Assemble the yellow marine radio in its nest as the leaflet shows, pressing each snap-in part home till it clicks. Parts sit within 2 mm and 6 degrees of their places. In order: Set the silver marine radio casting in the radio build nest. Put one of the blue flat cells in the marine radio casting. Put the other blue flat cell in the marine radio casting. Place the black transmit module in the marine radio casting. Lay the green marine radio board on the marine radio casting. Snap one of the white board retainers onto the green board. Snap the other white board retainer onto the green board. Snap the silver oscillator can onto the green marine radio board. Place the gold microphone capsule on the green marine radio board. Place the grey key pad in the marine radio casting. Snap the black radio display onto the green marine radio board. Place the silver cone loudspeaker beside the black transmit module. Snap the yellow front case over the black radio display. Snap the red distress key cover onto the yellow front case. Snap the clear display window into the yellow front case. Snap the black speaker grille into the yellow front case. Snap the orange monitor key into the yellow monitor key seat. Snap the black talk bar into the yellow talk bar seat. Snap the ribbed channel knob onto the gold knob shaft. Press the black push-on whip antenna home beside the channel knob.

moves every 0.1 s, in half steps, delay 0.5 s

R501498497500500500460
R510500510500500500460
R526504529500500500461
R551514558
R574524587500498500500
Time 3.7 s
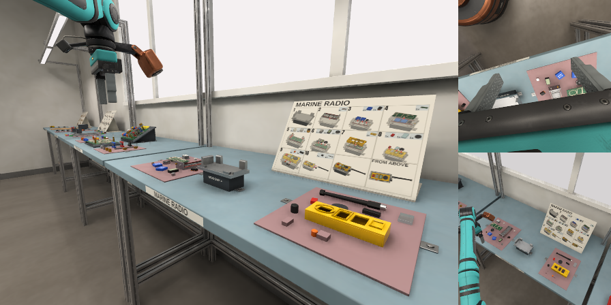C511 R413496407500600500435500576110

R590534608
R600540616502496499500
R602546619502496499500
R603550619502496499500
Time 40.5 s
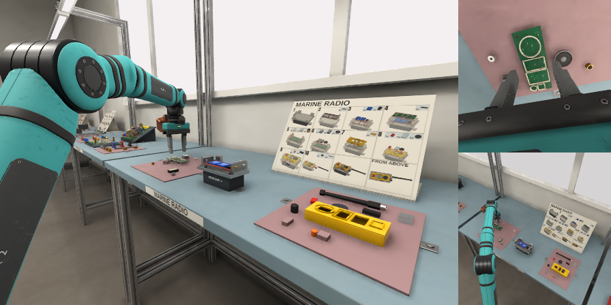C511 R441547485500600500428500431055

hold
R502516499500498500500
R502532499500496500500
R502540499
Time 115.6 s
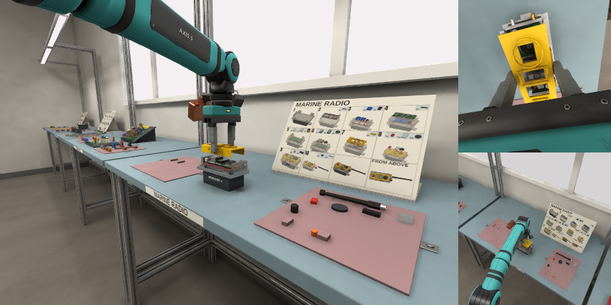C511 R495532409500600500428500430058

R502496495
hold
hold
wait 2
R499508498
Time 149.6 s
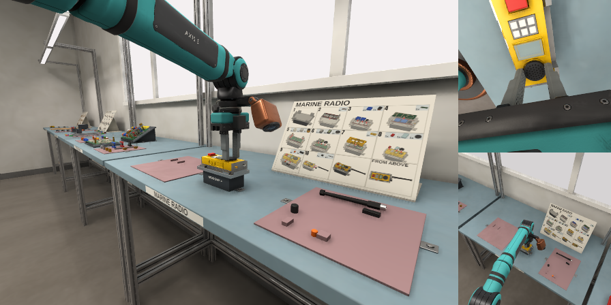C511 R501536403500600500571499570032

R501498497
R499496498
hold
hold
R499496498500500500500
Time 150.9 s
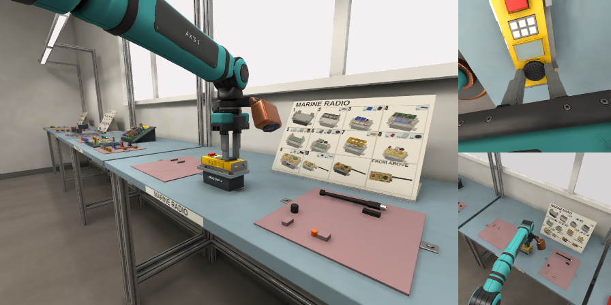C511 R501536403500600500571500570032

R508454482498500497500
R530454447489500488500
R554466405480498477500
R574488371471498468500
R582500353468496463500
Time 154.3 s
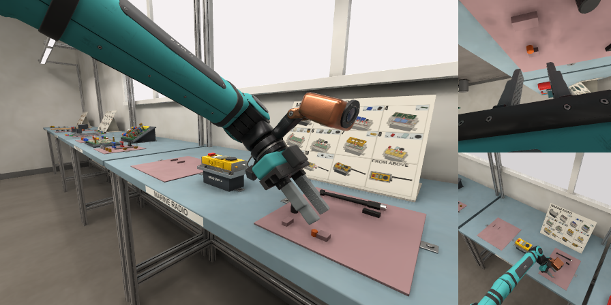C511 R540548336552571452567500574024

R499510498
hold
hold
hold
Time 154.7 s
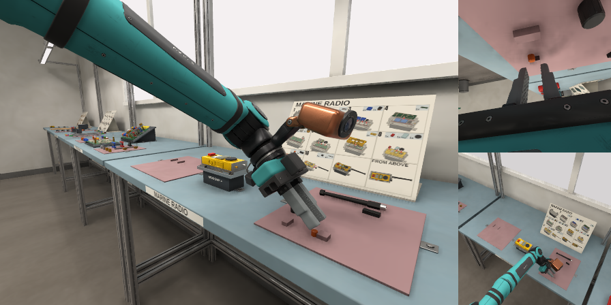C511 R539553336552571452567500574021

R499498498500500500479
hold
hold
hold
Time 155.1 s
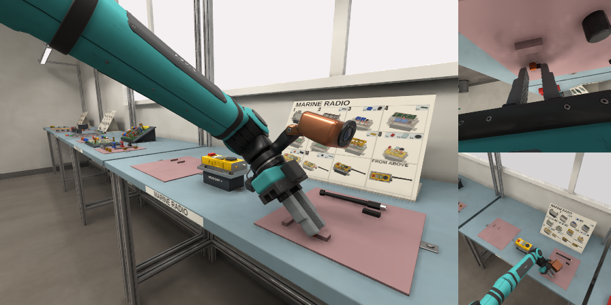C511 R539555336552571452567500574021

R497486502497494504500
R493466504495486507500
R485450513487468519500
R474446524480446530500
R464452534471426539500
R456460543467414544500
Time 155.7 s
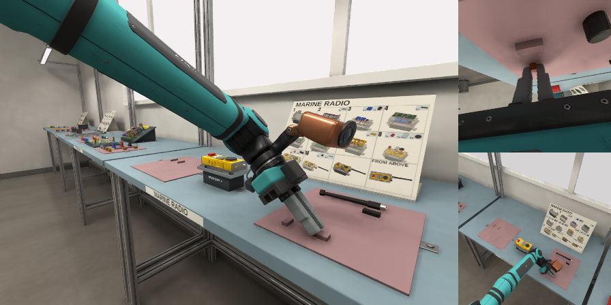C511 R539555336552571452567500574009

R451466548464406543500
R447474553464402541500
R447478553463400537500
R447482553462400535500
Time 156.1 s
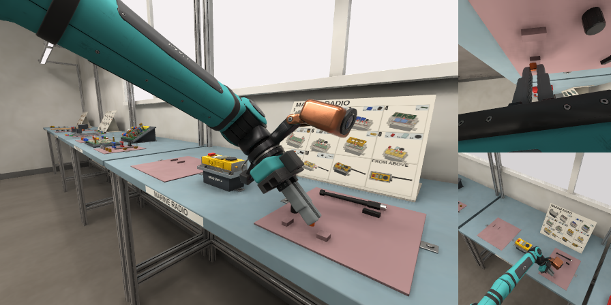C511 R537549339553573456553511584009

R447486553462398531500
R447488553463398528500
R446488551463396523500
R446490551463396521500
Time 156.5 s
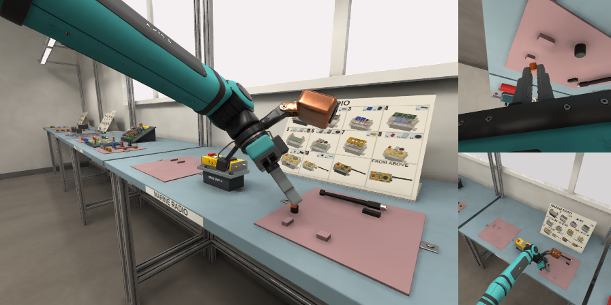C511 R530544346554578468505535593009

R447492553463394516500
R447492553463394512500
R449492552463394507500
R449494552463394503500
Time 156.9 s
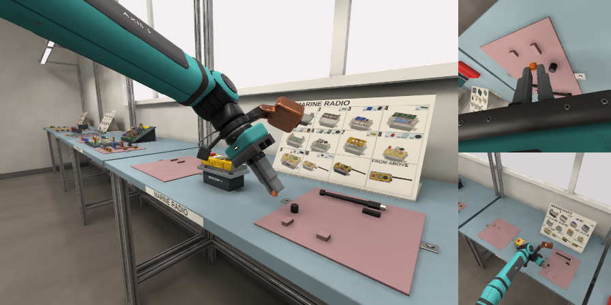C511 R523542354555581480453549573009

R449494552463394500500
R447496553463394496500
R447496553463394491500
R447496553464396488500
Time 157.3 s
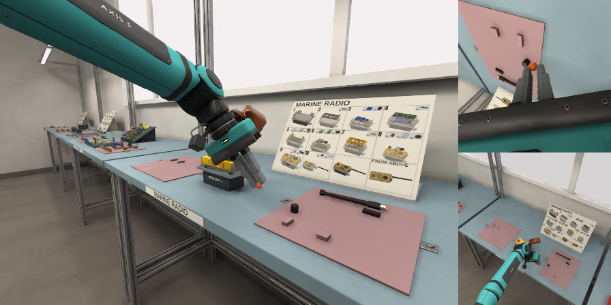C511 R515541362555583494420554527009

R447496553463396484500
R448496554463396479500
R448496554463396475500
R446498555464398472500
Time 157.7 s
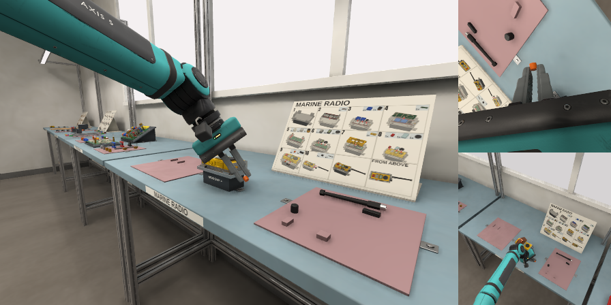C511 R508540370555583507421554471009

R445498556463398468500
R446498558464400465500
R444498559464400461500
R445500561464402456500
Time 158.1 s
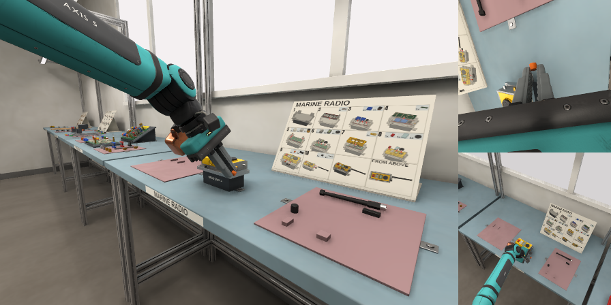C511 R500540378554582521454549426009

R447500560467408454500
R452502557471418457500
R458502551477432463500
R465504547482450471500
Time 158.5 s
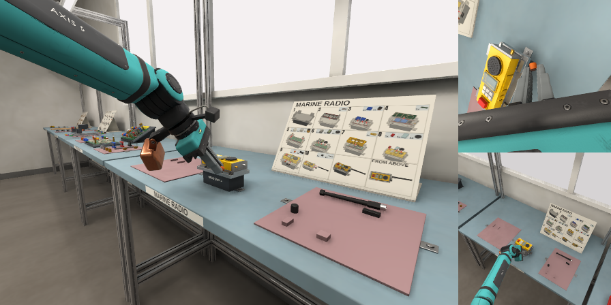C511 R492540387553578534507535407009

R475504542489466481500
R487506535
R495506524
R499504514
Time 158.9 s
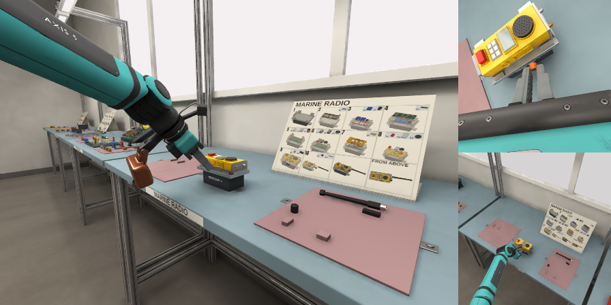C511 R485540396551573545555512417009

hold
hold
hold
R506498503499500498500
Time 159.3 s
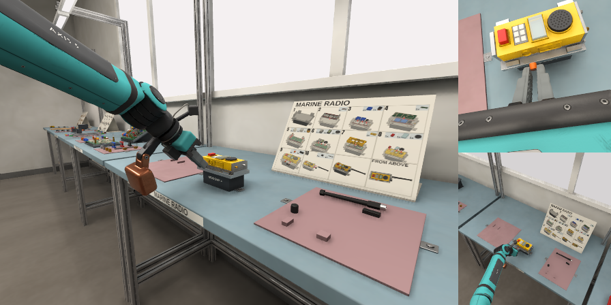C511 R481541403550571549570501428009

R511498508
R515498510
R513498511
R512496509
R510496510
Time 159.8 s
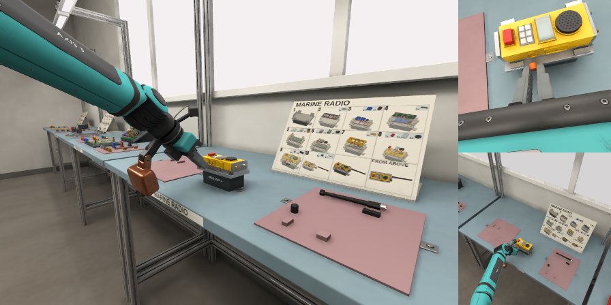C511 R481542404550571550570501429009

R509498508
R508498507
R504498503
R499498498
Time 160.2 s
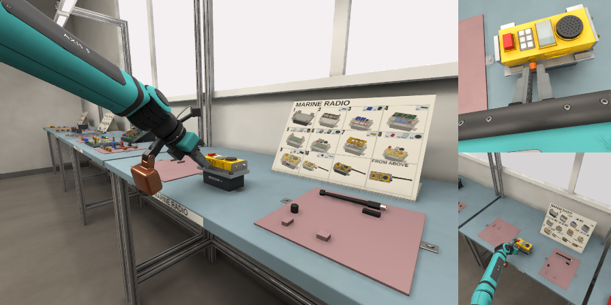C511 R483542406550571549570500429009

hold
hold
hold
R499498498500500500531
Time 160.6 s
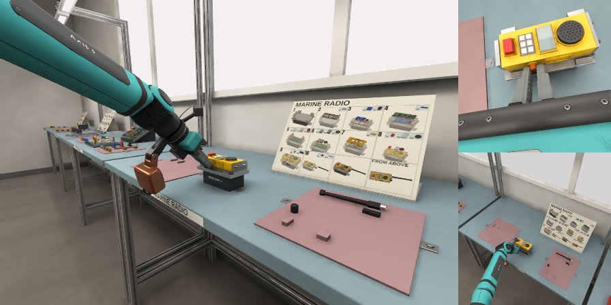C511 R484542407550571549570500429009

hold
hold
hold
R494488490504502503500
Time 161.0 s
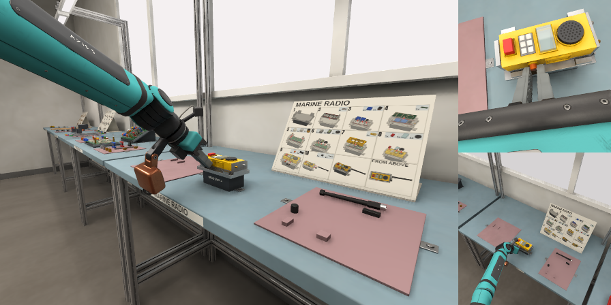C511 R484542407550571549570500429009

R487470473507508505500
R497456454516524516500
R522450437530544529500
R556456427542562543500
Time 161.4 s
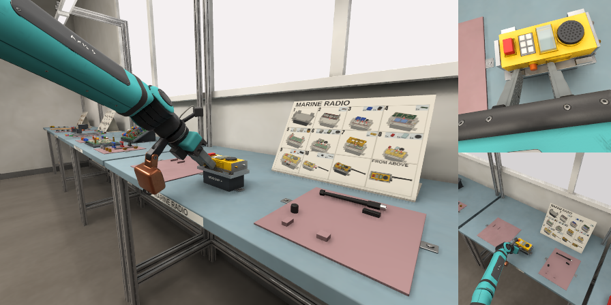C511 R484542407550571549570500429040

R583470428551572549500
R600480430554578552500
R609490436555580554500
R613496439555580554500
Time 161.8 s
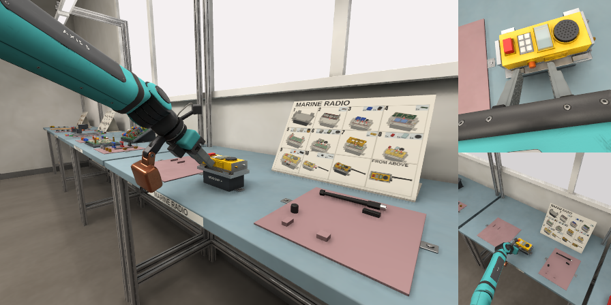C511 R483538403551571549566506425040

R613498443555580554500
R613502443556580551500
R612502446556580551500
R613506448556580551500
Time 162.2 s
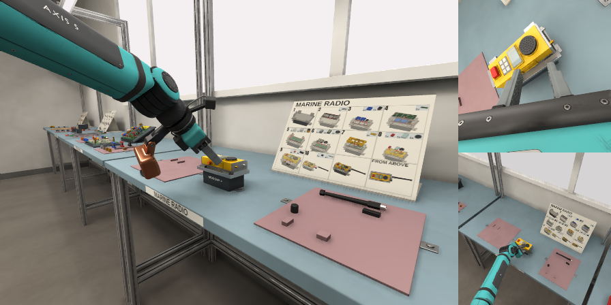C511 R495534393551571549530539413040

R612506451556580551500
R614508450556580551500
R614508450556580551500
R614510450556580551500
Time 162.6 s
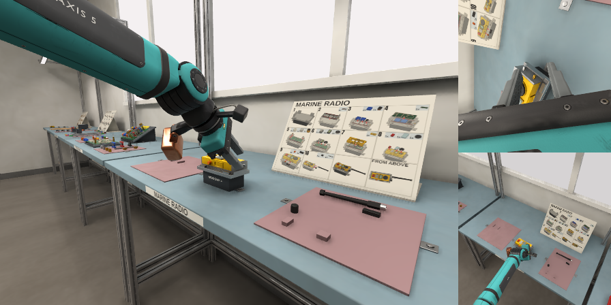C511 R512534384551571548481564426040

R615512451556580551500
R618514452555582549500
R619516451555582549500
R622518452557582548500
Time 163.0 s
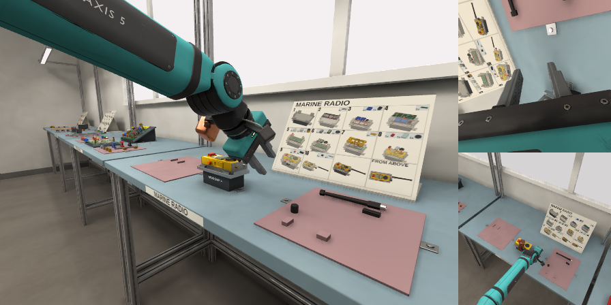C511 R528535377552571548438570464040

R624520451557580548500
R620522453556576547500
R611526456550570543500
R596528462540556535500
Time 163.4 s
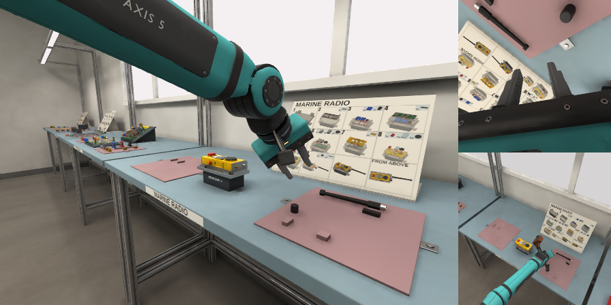C511 R546537370552571547416553513040

R576530468527540524500
R556532478516524512500
R535528485
R518524492
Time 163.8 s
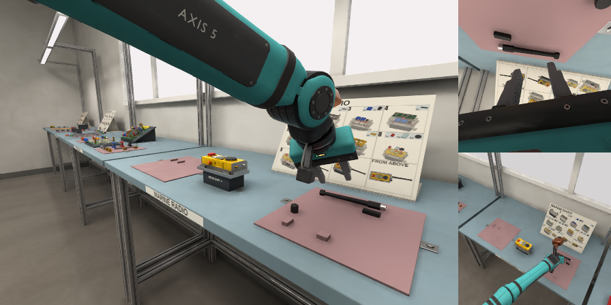C511 R564541363553571546422520559040

hold
hold
R500500500500500500500
hold
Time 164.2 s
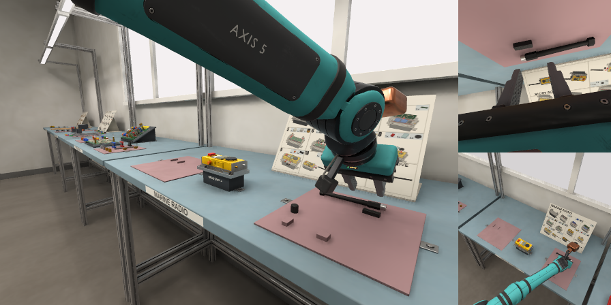C511 R576545358554571546435500576040

hold
hold
R497516499500500500503
R497534499
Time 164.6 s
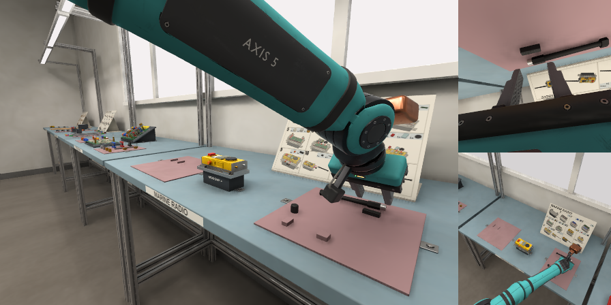C511 R577548357554571545436500577040

R497542499
R497538499
hold
R497510499
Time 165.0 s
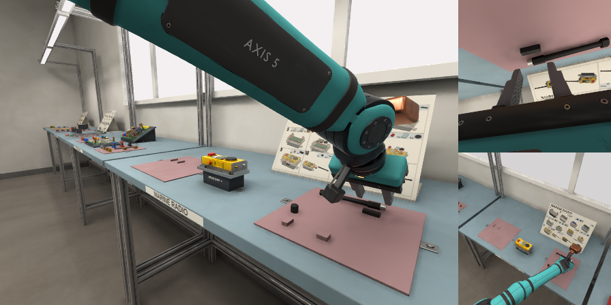C511 R578548357554571545436500577042

hold
R497500499
hold
hold
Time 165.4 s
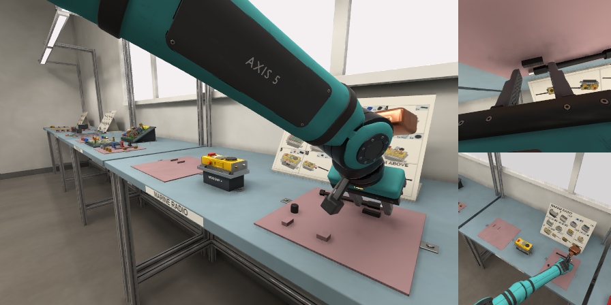C511 R577554357554571545436500577043

R497498499500500500476
hold
hold
hold
R497492499499500498500
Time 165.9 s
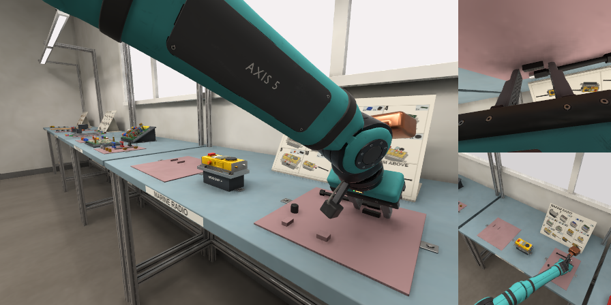C511 R577555357554571545436500577043

R492474502495494496500
R480452505490486490500
R454436512474466478500
R426434519460446465500
R402440525450430457500
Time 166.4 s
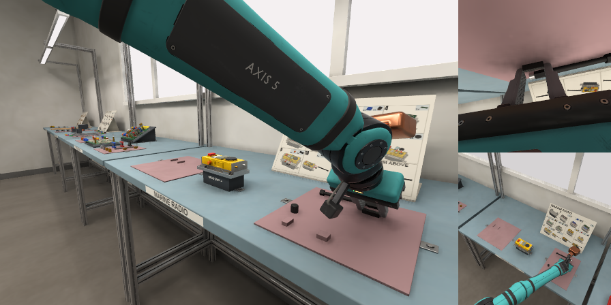C511 R577555357554571545436500577031

R388452529446422453500
R382460532445420451500
R381470533442420450500
R381474533442420450500
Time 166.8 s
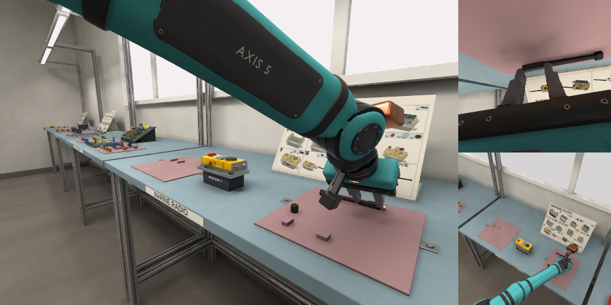C511 R573548359554571545427513567031

R381478533442418450500
R382480532442418450500
R382482532442418450500
R383484533444420449500
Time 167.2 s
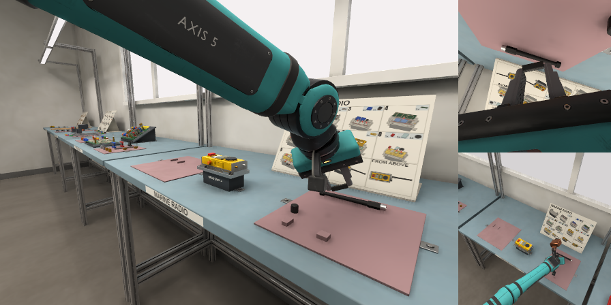C511 R556541364554570546416548526031

R384486535444420449500
R384488535444418449500
R384490535444418449500
R383492536444418449500
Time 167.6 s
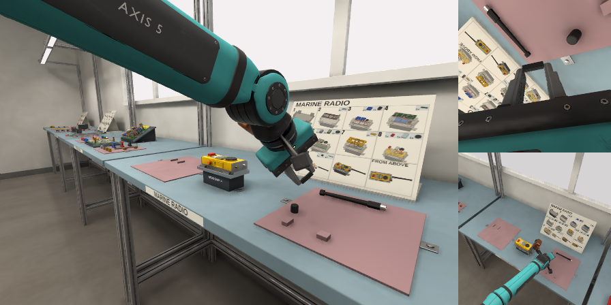C511 R539538369553571547432568474031

R384492538444420449500
R381494542446420448500
R382496543445420446500
R382498551445418446500
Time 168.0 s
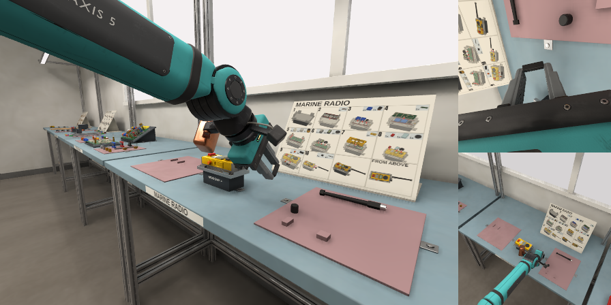C511 R522537374552571548470568433031

R384502554446420448500
R399508557450426452500
R419516560456436458500
R452522557469454469500
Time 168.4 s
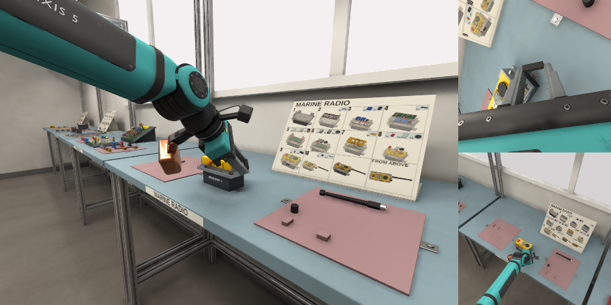C511 R505536380551571549519546413031

R480528555480472481500
R501526543
R510520531498494497500
R508512518
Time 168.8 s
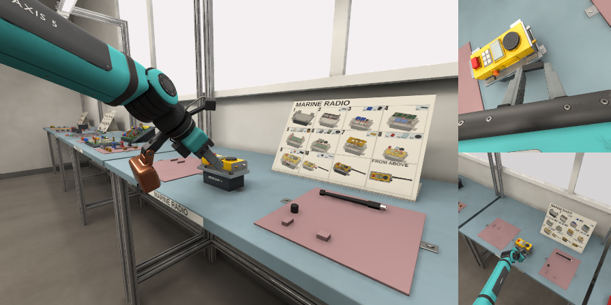C511 R489537389550571549560512421031

hold
hold
hold
hold
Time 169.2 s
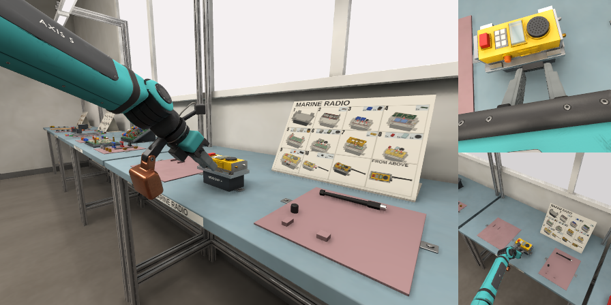C511 R487541396550571549570500429031

R506496503
R511496508
R514496513
R514496513
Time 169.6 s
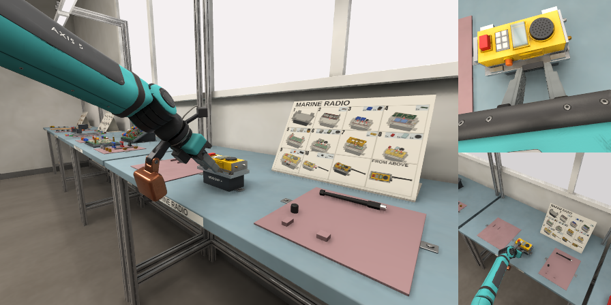C511 R488542397550571550570500429031

R513496511
R512498509
R509498508
R507498508
R504496503499500498500
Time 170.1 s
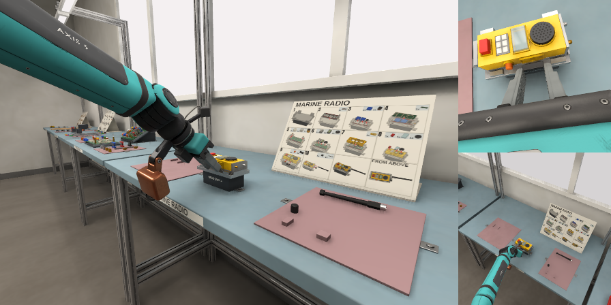C511 R490542399550571550570500429031

R500498500
R499498498
hold
hold
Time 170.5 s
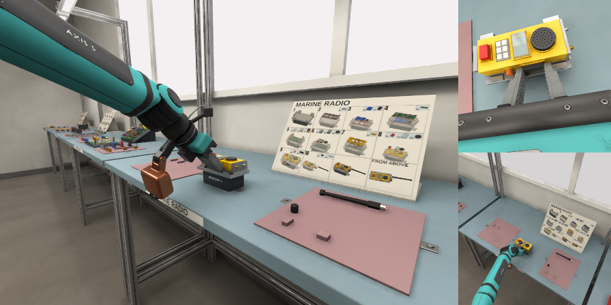C511 R491542400550571550570500429031

R499496498500500500510
R499496498500500500507
hold
hold
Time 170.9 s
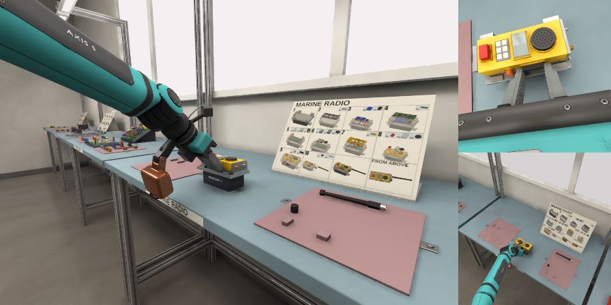C511 R491542400550571549570500429031

R495494496
R484478484
R476462470504502503500
R485454453513516515500
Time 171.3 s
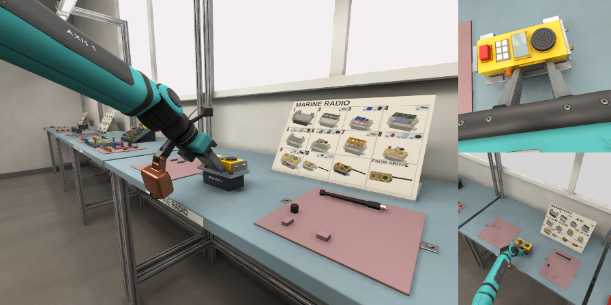C511 R491542400550571549570500429038

R505458444528530533500
R531470441537544550500
R549484445545554560500
R560492448546560566500
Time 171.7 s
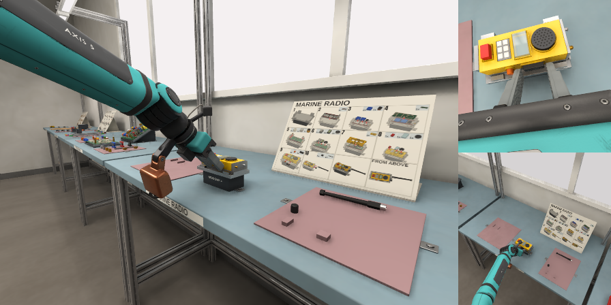C511 R490540399550571550570500429038

R565500452547562568500
R568502453545562569500
R566504454544564569500
R566504454542564570500
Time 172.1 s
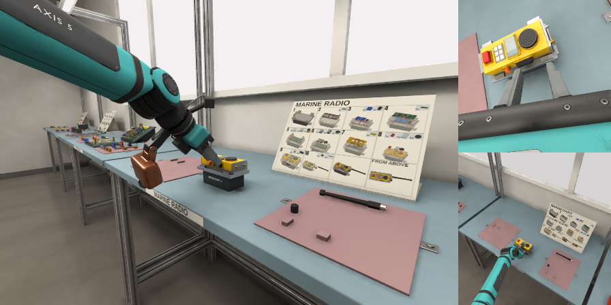C511 R492535391545572552554525419038

R565506457539564574500
R565506457538564575500
R566508458535564574500
R564508459533564575500
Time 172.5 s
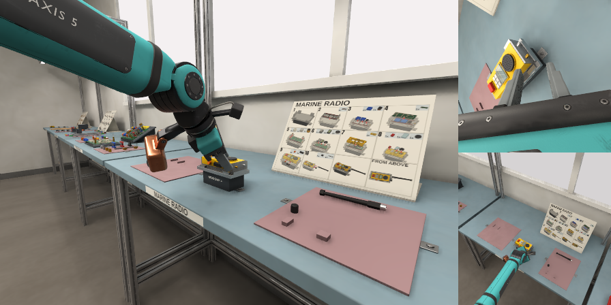C511 R502536384536574557512557418038

R564510459531564575500
R566510458529564576500
R568512457525562578500
R569514456524562579500
